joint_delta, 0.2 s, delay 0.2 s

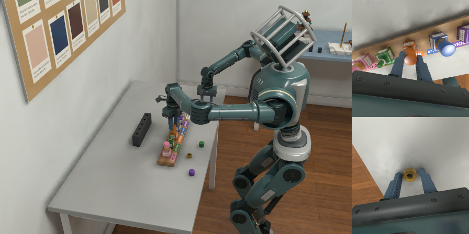R joints 79 65 -99 108 -100 74 -45, 410 -313 15, -1 0 -100, 100 0 -1, 40. L joints 92 21 -99 79 -86 82 -152, 521 78 103, 0 0 -100, -50 -87 0, 26. Torso joints 389. Base. Camera 141 1683 1208, 19 -82 -54, -98 -22 0

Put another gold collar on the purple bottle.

R499498500497501500499500 L485496494490491487495475
